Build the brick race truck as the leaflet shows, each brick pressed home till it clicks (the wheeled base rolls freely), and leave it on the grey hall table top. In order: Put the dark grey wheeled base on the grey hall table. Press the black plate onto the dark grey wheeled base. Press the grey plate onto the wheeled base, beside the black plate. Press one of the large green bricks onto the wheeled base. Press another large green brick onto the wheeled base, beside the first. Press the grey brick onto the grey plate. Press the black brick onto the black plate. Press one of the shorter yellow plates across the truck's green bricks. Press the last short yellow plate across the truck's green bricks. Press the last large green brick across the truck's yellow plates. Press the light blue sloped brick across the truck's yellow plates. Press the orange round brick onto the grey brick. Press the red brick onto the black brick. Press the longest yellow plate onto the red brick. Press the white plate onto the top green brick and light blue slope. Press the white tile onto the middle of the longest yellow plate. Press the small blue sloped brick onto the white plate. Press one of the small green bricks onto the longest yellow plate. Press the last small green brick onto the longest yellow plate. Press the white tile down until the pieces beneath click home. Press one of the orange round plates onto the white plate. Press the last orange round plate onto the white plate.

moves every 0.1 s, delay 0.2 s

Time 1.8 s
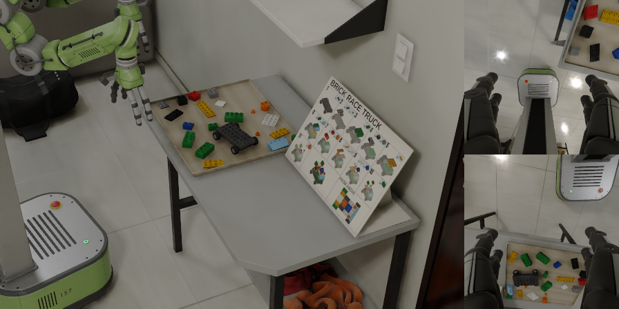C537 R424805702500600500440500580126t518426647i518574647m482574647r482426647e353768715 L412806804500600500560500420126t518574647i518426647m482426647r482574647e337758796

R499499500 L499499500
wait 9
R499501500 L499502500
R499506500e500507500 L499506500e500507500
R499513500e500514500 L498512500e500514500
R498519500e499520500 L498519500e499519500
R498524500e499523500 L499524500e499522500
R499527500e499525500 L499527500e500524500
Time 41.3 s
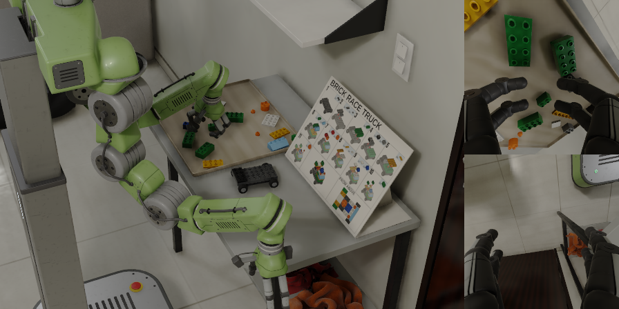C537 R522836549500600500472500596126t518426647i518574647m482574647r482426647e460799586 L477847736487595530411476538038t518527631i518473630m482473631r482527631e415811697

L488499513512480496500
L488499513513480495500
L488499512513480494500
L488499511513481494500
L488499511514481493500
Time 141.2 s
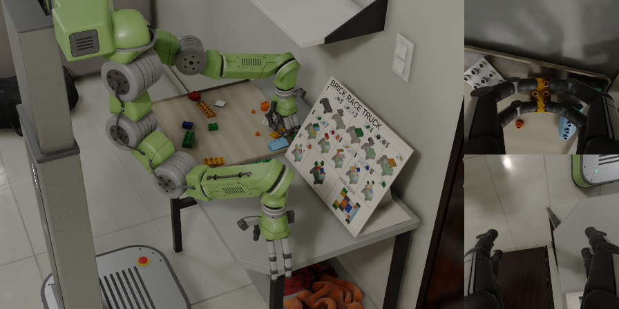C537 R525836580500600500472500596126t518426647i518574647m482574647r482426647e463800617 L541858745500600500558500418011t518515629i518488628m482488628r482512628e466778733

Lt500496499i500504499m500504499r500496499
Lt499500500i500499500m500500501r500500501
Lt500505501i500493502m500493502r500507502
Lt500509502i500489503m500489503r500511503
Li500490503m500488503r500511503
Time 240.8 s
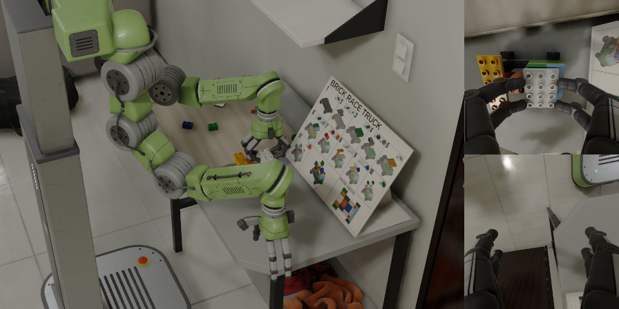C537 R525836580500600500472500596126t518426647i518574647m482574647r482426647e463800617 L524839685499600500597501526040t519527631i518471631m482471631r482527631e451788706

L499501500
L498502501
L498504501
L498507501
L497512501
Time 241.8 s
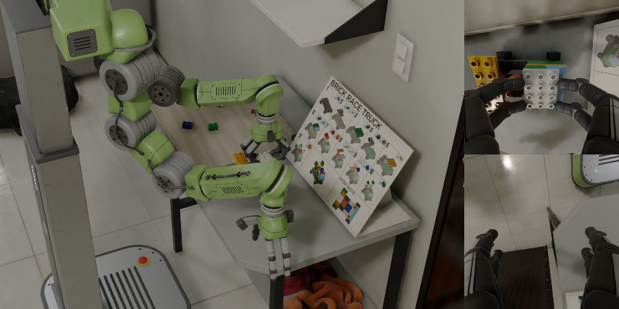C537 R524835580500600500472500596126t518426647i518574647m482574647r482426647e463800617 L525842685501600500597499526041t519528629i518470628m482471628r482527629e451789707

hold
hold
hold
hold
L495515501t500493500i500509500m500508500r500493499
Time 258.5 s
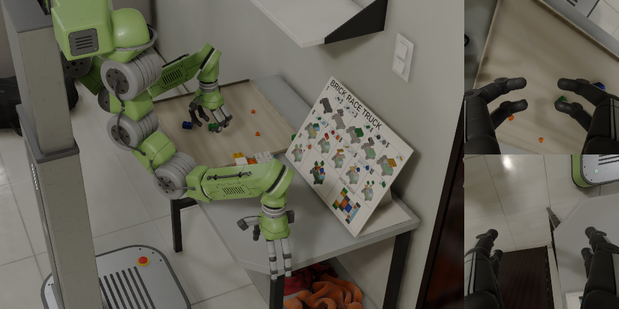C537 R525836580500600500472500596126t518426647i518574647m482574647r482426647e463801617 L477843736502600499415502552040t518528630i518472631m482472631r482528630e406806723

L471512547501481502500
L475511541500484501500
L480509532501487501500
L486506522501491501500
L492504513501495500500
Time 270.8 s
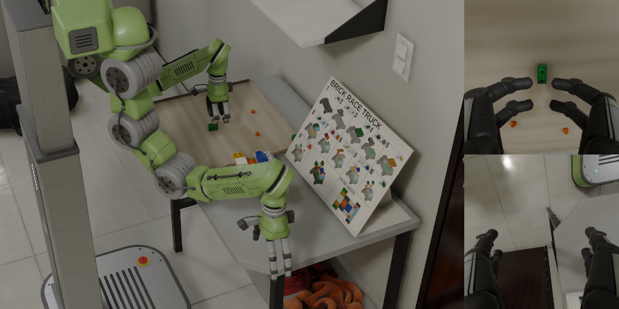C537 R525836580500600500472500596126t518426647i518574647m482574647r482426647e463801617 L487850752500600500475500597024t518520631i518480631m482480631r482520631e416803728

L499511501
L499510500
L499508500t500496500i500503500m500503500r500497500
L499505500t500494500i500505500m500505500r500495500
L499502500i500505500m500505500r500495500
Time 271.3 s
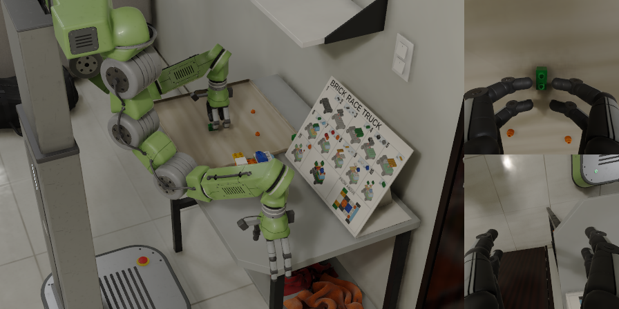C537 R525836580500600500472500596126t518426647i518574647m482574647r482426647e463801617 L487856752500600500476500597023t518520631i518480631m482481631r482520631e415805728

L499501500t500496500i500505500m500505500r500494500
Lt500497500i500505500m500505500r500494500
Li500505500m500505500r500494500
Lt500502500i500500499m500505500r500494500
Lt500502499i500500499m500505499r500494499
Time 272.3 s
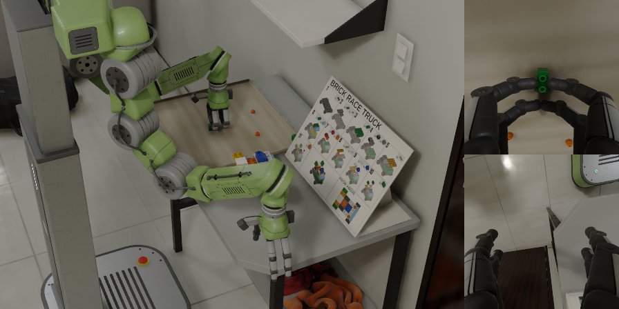C537 R525836580500600500472500596126t518426647i518574647m482574647r482426647e463801617 L487856752500600500476500597012t518515630i518487630m482493631r482506631e415805728

Lt500498500i500501500m500503499r500497499
Lt500497499i500504498m500505498r500495498
hold
L499499500m500505497r500495497
L499496500
L499492500
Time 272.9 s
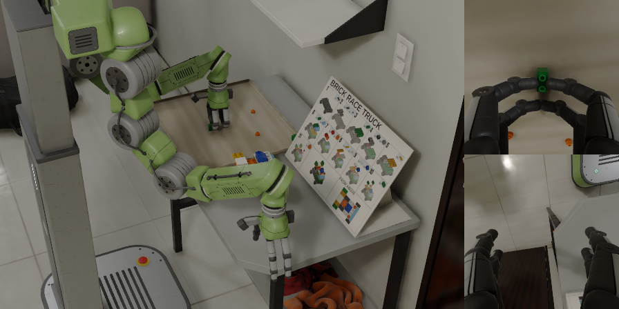C537 R525836580500600500472500596126t518426647i518574647m482574647r482426647e463801617 L487856752500600500476500597010t518513631i518487631m482493631r482505631e415805728

L499488499t500496498i500505497m500506497r500494497
L500488496
L502489490
L506489480
L509487469
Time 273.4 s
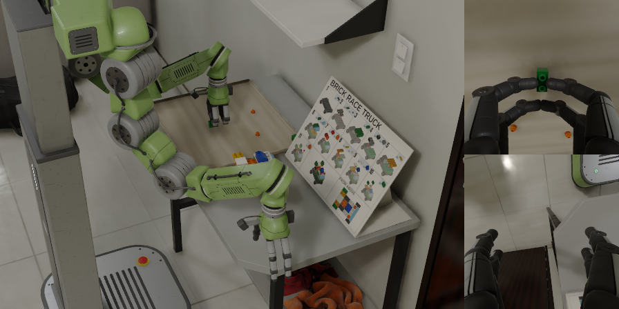C537 R525836580500600500472500596126t518426647i518574647m482574647r482426647e463801617 L488851750500600500476500597010t518513631i518487631m482494631r482505631e416804727

L513483458500499500500
L515481449
L517481444
L517482444
L517483444
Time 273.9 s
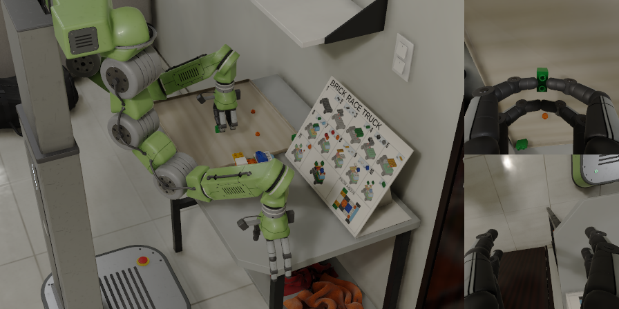C537 R525836580500600500472500596126t518426647i518574647m482574647r482426647e463801617 L495842726500600501475499597010t518513631i518487631m482494631r482505631e422801723

L517484445
L517484445499499500500
L516485445
L516486444
L516487446
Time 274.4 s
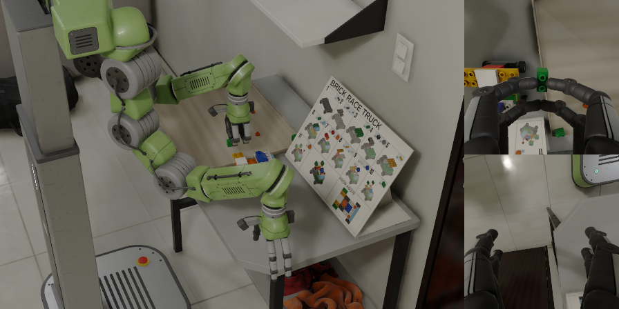C537 R525836580500600500472500596126t518426647i518574647m482574647r482426647e463801617 L505834696499600501474499597010t518513631i518487631m482494631r482505631e434795713

L514488454
L510491464
L506494477
L504497487
L501498494
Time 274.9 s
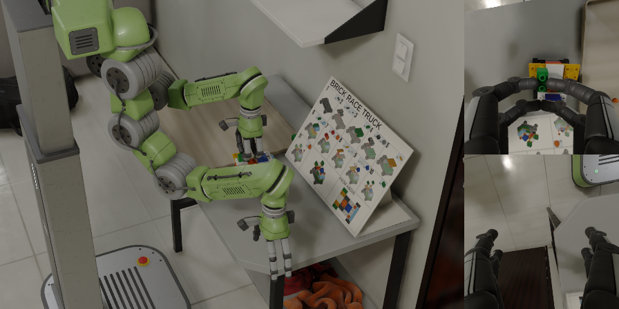C537 R525836580500600500472500596126t518426647i518574647m482574647r482426647e463801617 L512829674499600501474499597010t518513631i518487631m482494631r482505631e445789702

hold
hold
hold
L499505501501499500500
L499510501502499501500
L499512500
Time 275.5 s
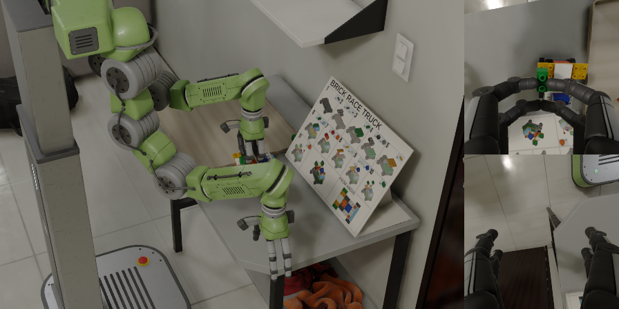C537 R525836580500600500472500596126t518426647i518574647m482574647r482426647e463801617 L513829672500600500474500597010t518513631i518487631m482494631r482505631e445789701

L499511500
L499507500
L499503501
L498502501
hold
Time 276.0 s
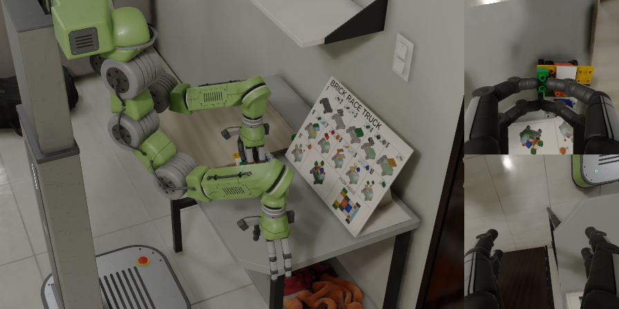C537 R525836580500600500472500596126t518426647i518574647m482574647r482426647e463801617 L513835672498600502473498596010t518513631i518487631m482494631r482505631e445791701

L499501500
L499502500
L499502500
L499502501
hold
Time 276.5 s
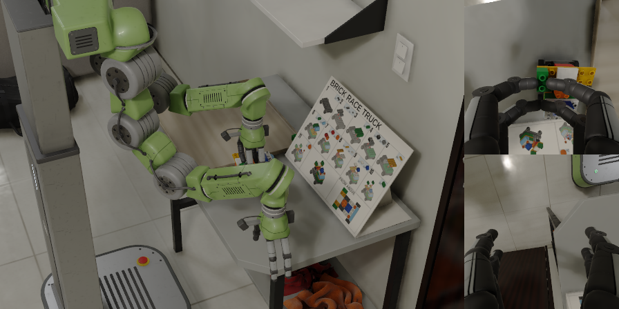C537 R525836580500600500472500596126t518426647i518574647m482574647r482426647e463801617 L513836672499600502473498596010t518513631i518487630m482494631r482505631e445791701

hold
hold
L498501500
hold
L498502501
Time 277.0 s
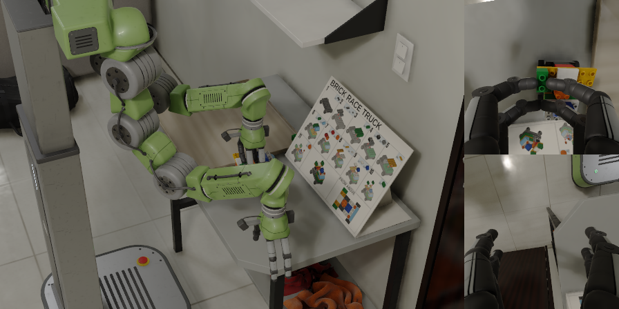C537 R525836580500600500472500596126t518426647i518574647m482574647r482426647e463801617 L513836672499600502473498596010t518513630i518487630m482494631r482505631e445792701

L499504501
L499505500
hold
L498503501
hold
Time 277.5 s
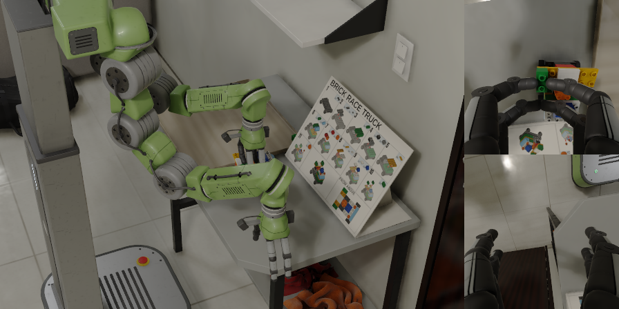C537 R525836580500600500472500596126t518426647i518574647m482574647r482426647e463801617 L513837672498600502473498596010t518513630i518487630m482494631r482505631e445792701

hold
hold
L498501501t500499500i500503500m500503499r500497499
L499500501t500500501i500501500m500501500r500499500
Lt500501500i500499500m500499500r500501500
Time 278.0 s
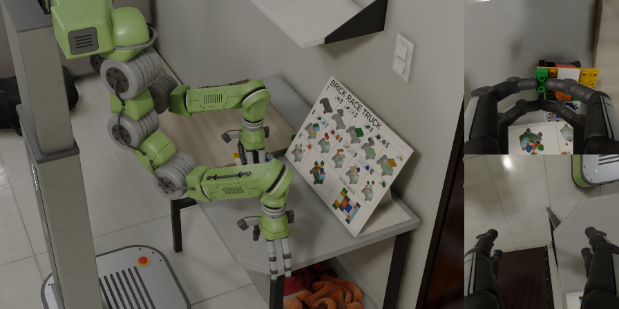C537 R525836580500600500472500596126t518426647i518574647m482574647r482426647e463801617 L513837672498600502473498596010t518513630i518486630m482493631r482505631e445792701

Lt500502500i500498500m500498500r500502500
L498500501t500503500i500497500m500498499r500502499
Lt500504500i500496500m500497499r500503499
Lt500506500i500492500m500490499r500511499
Lt500503500i500495500r500511500
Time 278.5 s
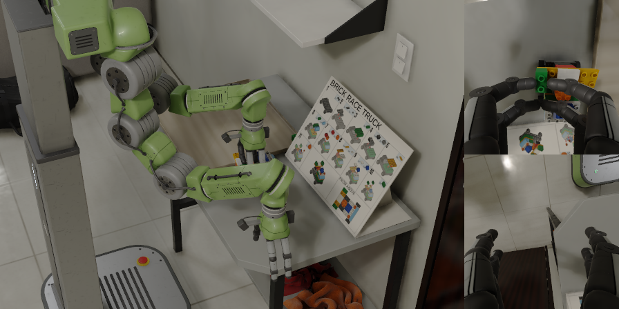C537 R525836580500600500472500596126t518426647i518574647m482574647r482426647e463801617 L513837672498600502473498596015t518516630i518484630m482491631r482508631e445792701

L499498501i500498500m500492500
Li500502500
hold
hold
hold
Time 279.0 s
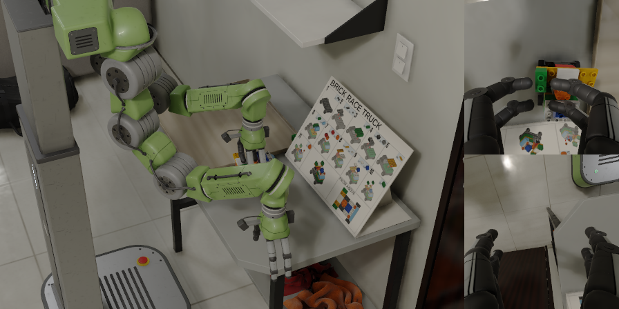C537 R525836580500600500472500596126t518426647i518574647m482574647r482426647e463801617 L513837672499600502473498596021t518519630i518481630m482481630r482519631e445792701

L499497500
L499494500
L499490500
L499488501t500501501i500499501m500499500r500501500
L501489505500502500500
L503492510500506500500
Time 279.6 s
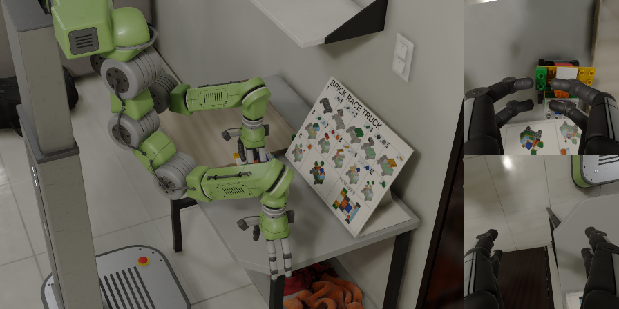C537 R525836580500600500472500596126t518426647i518574647m482574647r482426647e463801617 L513834672499600502473498596021t518519630i518481630m482481630r482519631e446790701

L507496519500511500500i500499500
L511499528500517500500
L516502538499523500500
L520505546499528500500
L521509550500530500500
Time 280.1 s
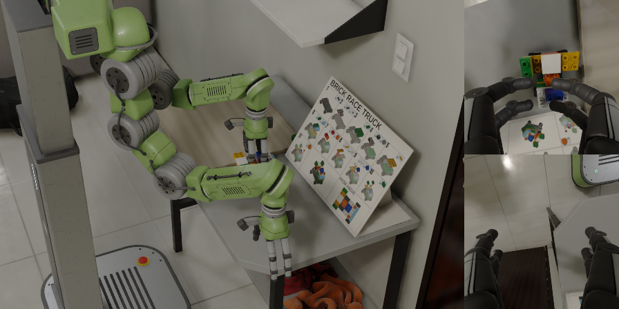C537 R525836580500600500472500596126t518426647i518574647m482574647r482426647e463801617 L518832682499600502494498600023t518520631i518480631m482480631r482520631e448789706

L522511551500531499500
L521514551499531499500
L521515551499531499500
L521518550500531499500
L521519549500530499500
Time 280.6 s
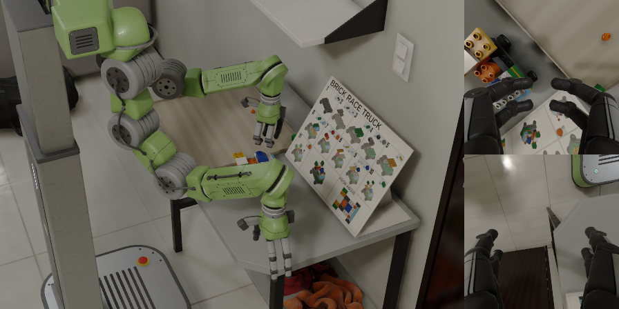C537 R525836580500600500472500596126t518426647i518574647m482574647r482426647e463801617 L531839711499600500553500585023t518520631i518480631m482480631r482520631e455786717

L518517542500526499500
L514514533500520499500
L509509522500514499500
L505505513500508499500
L501502506501504499500
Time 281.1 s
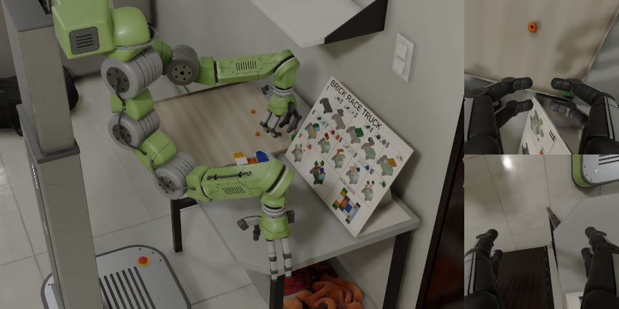C537 R525836580500600500472500596126t518426647i518574647m482574647r482426647e463801617 L539847730499600500582501557023t518520631i518480631m482480631r482520631e463780726

hold
L499500500500500499500
hold
hold
B501500500
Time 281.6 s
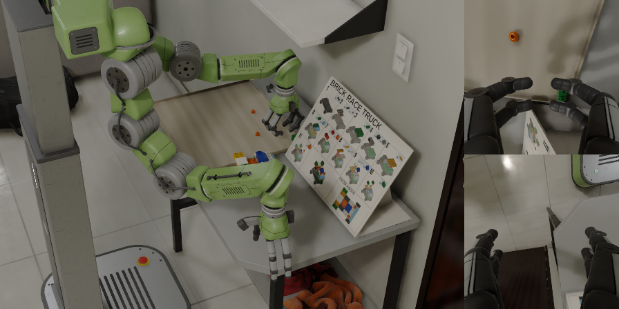C537 R525836580500600500472500596126t518426647i518574647m482574647r482426647e463801617 L540848733500600500585500553023t518520631i518480631m482480631r482520631e463780727

L498499500 B508500500
B519500500
B527500500
B527499500
B518499500
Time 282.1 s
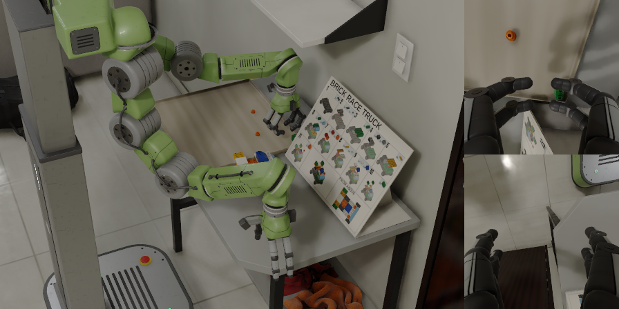C537 R530835582500600500472500596126t518426647i518574647m482574647r482426647e469801619 L546848735501600500585499553023t518520631i518480631m482480631r482520631e469780730

hold
hold
hold
hold
hold
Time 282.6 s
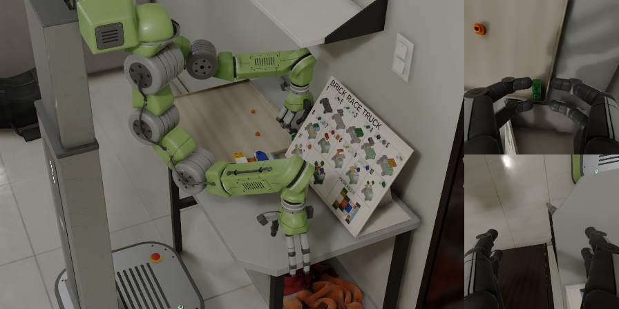C537 R534835584500600500472500596126t518426647i518574647m482574647r482426647e473801621 L550848737501600500585499553023t518520631i518480631m482480631r482520631e473780731

hold
hold
hold
hold
hold
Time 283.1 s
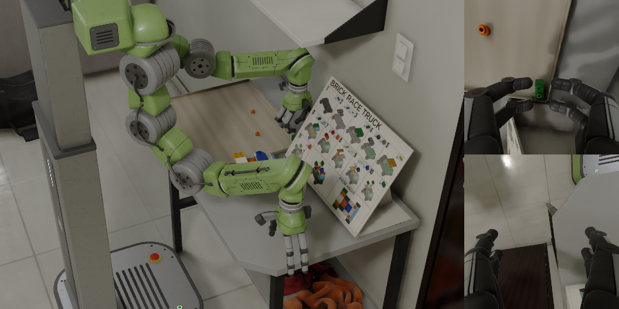C537 R536836584500600500472500596126t518426647i518574647m482574647r482426647e473801621 L551849737500600500585500553023t518520631i518480631m482480631r482520631e473780731

L497500501
L497502501500499500500
L496503501
L495503500500499500500
L496508500
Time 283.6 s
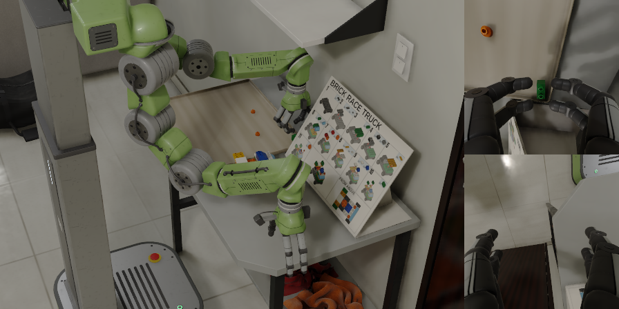C537 R535836584500600500472500596126t518426647i518574647m482574647r482426647e473801621 L550849737500600500585500553023t518520631i518480631m482480631r482520631e472781731

L498512500
L499513501
L499511500t500497500i500503500m500503500r500497500
L499506500t500494500i500505500m500505500r500495500
L498503500i500505500r500495500
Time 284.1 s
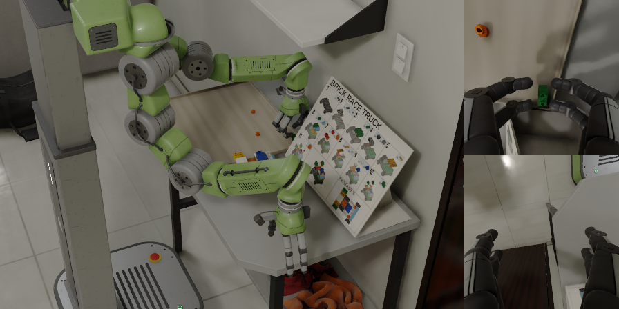C537 R535836584500600500472500596126t518426647i518574647m482574647r482426647e473801621 L549855737500600500584500554023t518519631i518480631m482481631r482519631e473781731

L498501501i500505500m500505500r500495500
Lt500497500i500505500m500505500r500495500
Li500505500m500505500r500495500
Lt500497500i500505500m500501500r500499500
Lt500496499i500505499m500500499r500500499
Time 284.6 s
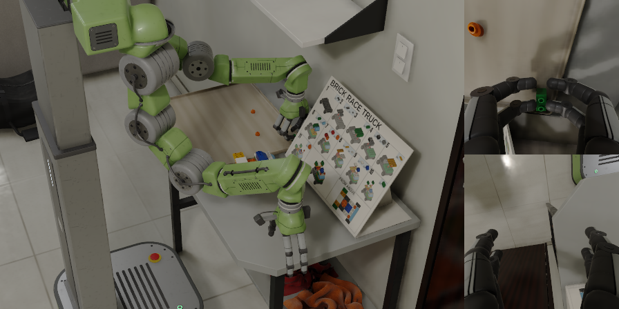C537 R535836584500600500472500596126t518426647i518574647m482574647r482426647e473801621 L549856737500600500584500554010t518513631i518487631m482486631r482513631e473782731

Lt500496499i500505500m500500499
Lt500496499i500505500
Lt500496500i500504500
hold
Lt500499500i500501499
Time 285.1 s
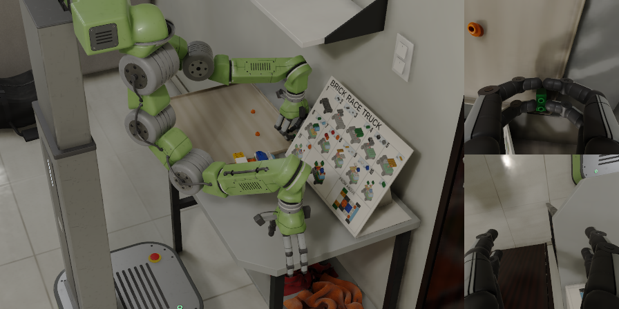C537 R535836584500600500472500596126t518426647i518574647m482574647r482426647e473801621 L549856737500600500584500554000t518508630i518494631m482486630r482514631e473782731

Lt500500498i500504497m500503498r500496498
hold
Lt500499499i500505498m500504499
L499497500
L499494500
L499491500t500498499
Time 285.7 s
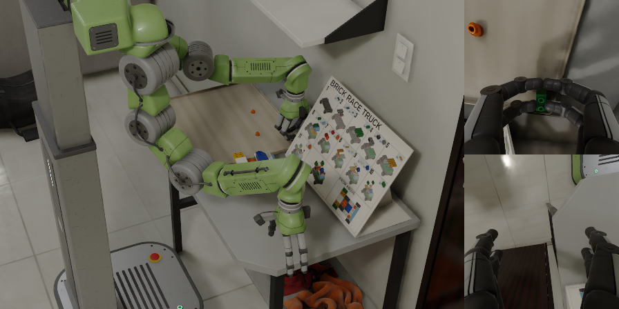C537 R535836584500600500472500596126t518426647i518574647m482574647r482426647e473801621 L549856737500600500584500554000t518508630i518495630m482487630r482513630e473782731

L497488500500499500500i500503498
L495486497500497500500
L491486493500494500500
L484484486500489500500
L476481478500484500500
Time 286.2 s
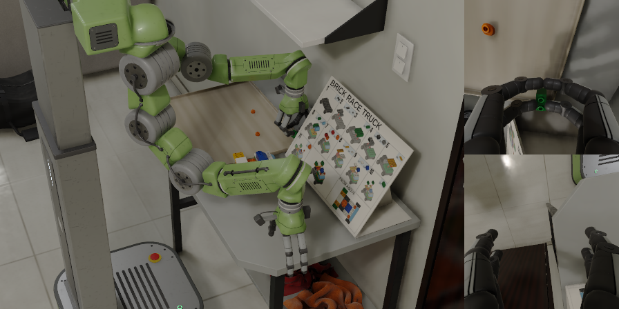C537 R535836584500600500472500596126t518426647i518574647m482574647r482426647e473801621 L547850735500600500582500558000t518508630i518495631m482487631r482513630e470783730

L467478470501478500500t500499499
L460476464501472500500i500502498
L457477460500470500500
L456479459500469500500
L457482460500469501500
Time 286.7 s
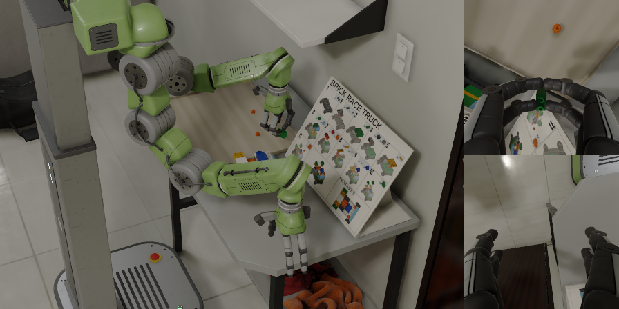C537 R535836584500600500472500596126t518426647i518574647m482574647r482426647e473801621 L530839719502600502551498586000t518508630i518495630m482487631r482513630e454793723

Re501501500 L457484460500469501500e473499488
L458486459500470501500
L458488460500470500500
L463491466500474500500
L471493474500480501500
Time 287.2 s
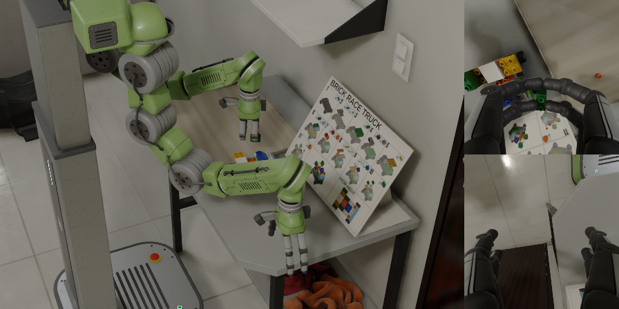C537 R535836584500600500472500596126t518426647i518574647m482574647r482426647e473801621 L508830697502600503497497600000t518508630i518495630m482487631r482513630e438795717

L481497483500486501500
L488499490500492501500
L494499495500496500500
hold
L498500500
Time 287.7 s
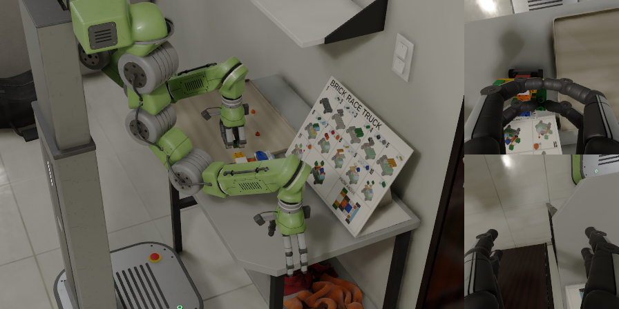C537 R535836584500600500472500596126t518426647i518574647m482574647r482426647e473801621 L499828689501600504473496596000t518508630i518495630m482487631r482513630e433793715

hold
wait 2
L500500501497500500500
L500501502495500499500
L500505502495500498500e496506504
L500509501497500499500
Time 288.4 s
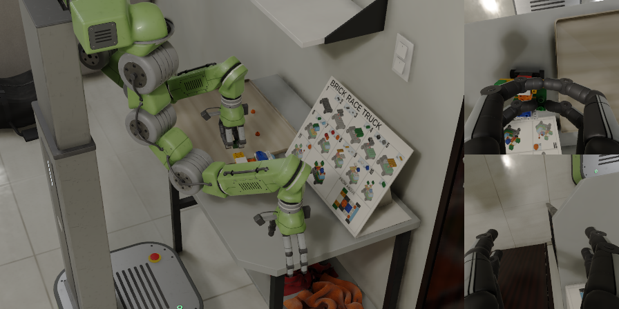C537 R535836584500600500472500596126t518426647i518574647m482574647r482426647e473801621 L499829689501600500474500596000t518508630i518495630m482487631r482513630e432795716

L499511501
L499511501
L499508501e497503501
L499504500
L499502500
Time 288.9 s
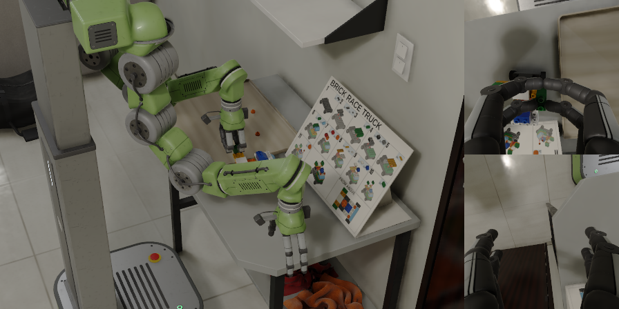C537 R535836584500600500472500596126t518426647i518574647m482574647r482426647e473801621 L500834689502600498474503596000t518508630i518495630m482487631r482513630e431798717

L499501501
L499501501
L498502501
L499502500
L499503500
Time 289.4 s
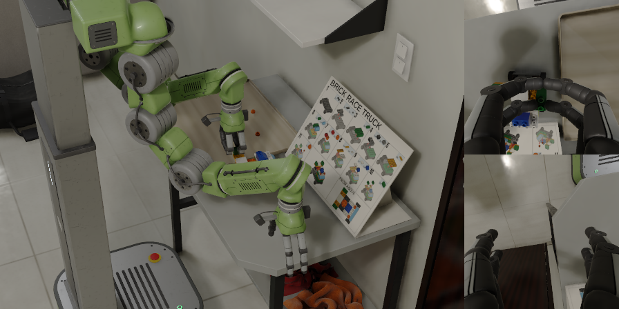C537 R535836584500600500472500596126t518426647i518574647m482574647r482426647e473801621 L500835689502600498474503596000t518508630i518495630m482487631r482513630e430798717

hold
hold
hold
L498502502
L498505502
L498505502
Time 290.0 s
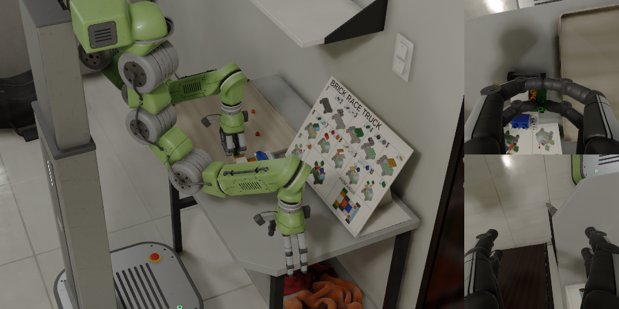C537 R535836584500600500472500596126t518426647i518574647m482574647r482426647e473801621 L500836689502600498474503596000t518508630i518495630m482487631r482513630e430798717

L498504502
Lr500496499
hold
hold
L499501501t500500499i500500499m500502499r500498499
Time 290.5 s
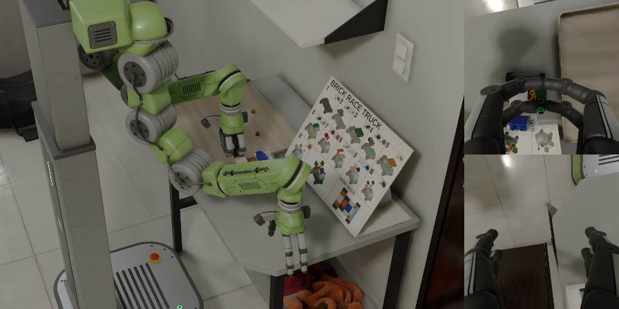C537 R535836584500600500472500596126t518426647i518574647m482574647r482426647e473801621 L499837689503600498474503596000t518508630i518495630m482487630r482513630e430799718

Lt500507501i500492500m500497500r500503500
L499500501t500513502i500484501m500492501r500508501
Lt500515502i500482501m500490501r500510501
hold
Lt500504500i500494500
Lt500501499i500498500
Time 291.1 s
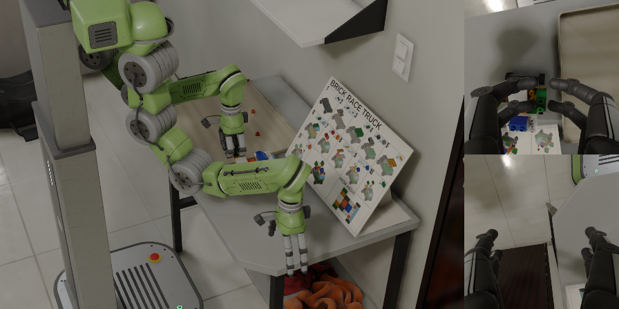C537 R535836584500600500472500596126t518426647i518574647m482574647r482426647e473801621 L500837690502600498474503596028t518523632i518479631m482478631r482521630e430799718

hold
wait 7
L499497500
L499494500
L499489501
L499487501t500496500i500503500m500503500r500497500
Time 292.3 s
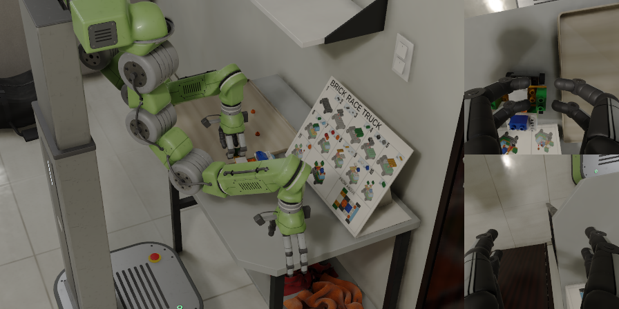C537 R535836584500600500472500596126t518426647i518574647m482574647r482426647e473801621 L500836689502600498474503596031t518524631i518477631m482477631r482523631e430798717

L501489501t500494500i500505500m500505500r500495500
L503494501t500494500i500505500m500505500
L508496502i500505500m500505500r500495500
L512498504501500501500t500498500i500505500m500505500r500495500
L514499504502501501500t500498500i500505500m500505500r500495500
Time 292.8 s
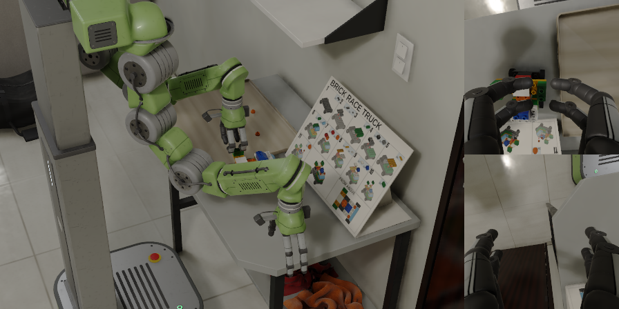C537 R535836584500600500472500596126t518426647i518574647m482574647r482426647e473801621 L501832690502600498474503596020t518518631i518482631m482481631r482518631e432796717

L514500504502501501500t500497500i500505500m500505500r500495500
L510500503t500497500i500505500m500505500r500495500
L505500502t500496500i500505500m500505500r500495500
L501503501t500496500i500505500m500505500r500495500
L499506500t500496500i500505500m500506500r500495500
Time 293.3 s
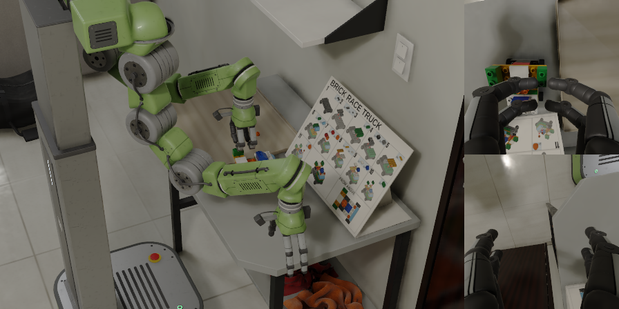C537 R535836584500600500472500596126t518426647i518574647m482574647r482426647e473801621 L508832692500600500474500597009t518514631i518489631m482488631r482511631e438794716

L499506500t500496500i500505500m500506500r500495500
L499505500t500495500i500505500r500495500
L499504501t500495500
L499503501t500495500
L498503501t500498498i500505497m500506496r500495497
